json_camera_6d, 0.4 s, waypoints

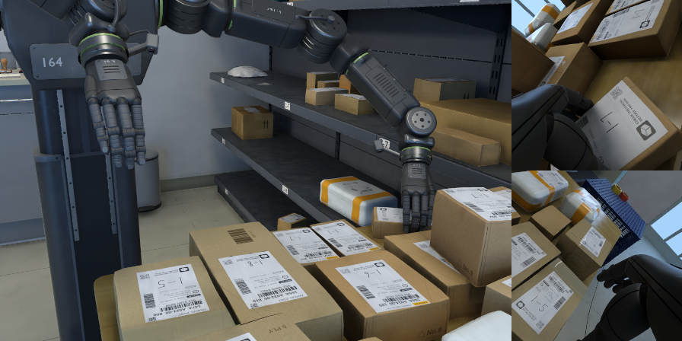R -169 -29 625, -1 95 30, 45 27 -85, 81, tips 13 -10 103, 18 89 104, 3 90 105, -11 90 102, -24 88 86. L 313 101 975, 0 95 30, 19 -30 93, 79, tips 13 9 104, 18 -84 105, 4 -83 105, -10 -83 102, -23 -84 88. Camera 422, 1 -95 -30
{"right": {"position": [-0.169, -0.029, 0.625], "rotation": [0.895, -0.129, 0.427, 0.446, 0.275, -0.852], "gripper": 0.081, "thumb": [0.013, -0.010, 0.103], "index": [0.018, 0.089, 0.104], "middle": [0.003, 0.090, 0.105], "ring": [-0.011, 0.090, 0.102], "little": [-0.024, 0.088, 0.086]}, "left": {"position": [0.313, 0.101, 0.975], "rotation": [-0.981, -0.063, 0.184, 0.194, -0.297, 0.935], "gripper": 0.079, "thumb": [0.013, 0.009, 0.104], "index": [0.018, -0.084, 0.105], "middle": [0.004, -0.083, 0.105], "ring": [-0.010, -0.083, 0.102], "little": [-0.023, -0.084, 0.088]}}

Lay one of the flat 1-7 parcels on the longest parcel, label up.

{"right": {"position": [-0.169, -0.029, 0.625], "rotation": [0.895, -0.130, 0.427, 0.446, 0.274, -0.852], "gripper": 0.081, "thumb": [0.013, -0.010, 0.103], "index": [0.018, 0.089, 0.104], "middle": [0.003, 0.090, 0.105], "ring": [-0.011, 0.090, 0.102], "little": [-0.024, 0.088, 0.086]}, "left": {"position": [0.312, 0.090, 0.972], "rotation": [-0.981, -0.063, 0.184, 0.194, -0.296, 0.935], "gripper": 0.064, "thumb": [0.012, -0.008, 0.106], "index": [0.018, -0.075, 0.107], "middle": [0.004, -0.078, 0.105], "ring": [-0.010, -0.079, 0.103], "little": [-0.023, -0.090, 0.084]}}
